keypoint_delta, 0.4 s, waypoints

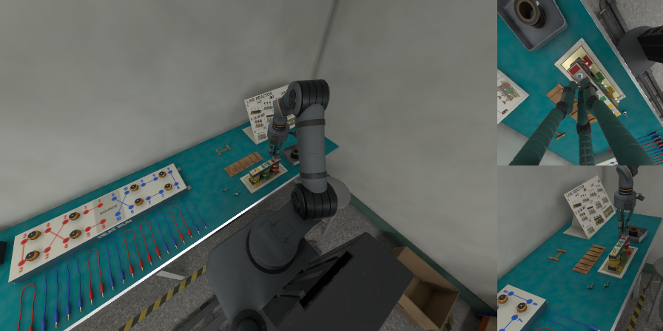R 140 689 612, 0 100 1, 61 1 -79, 16. Camera 828, 0 79 61, 100 0 0

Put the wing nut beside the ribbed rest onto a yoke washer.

R500501500510501485490501511
